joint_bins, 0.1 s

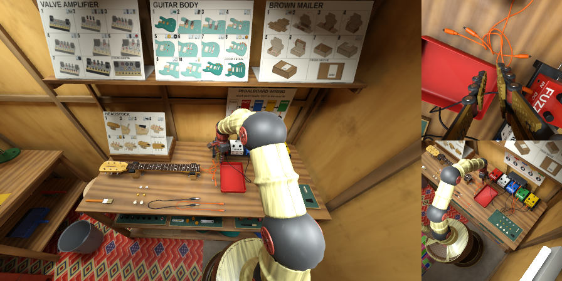R joints -5 20 30 82 1 47 75, 643 55 124, 0 2 -100, 94 33 1, 17. Torso joints 246. Base. Camera 60 183 900, 70 -8 -71, -11 -99 0

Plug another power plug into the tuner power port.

126 124 130 133 127 124 163 34 128 128 128 128
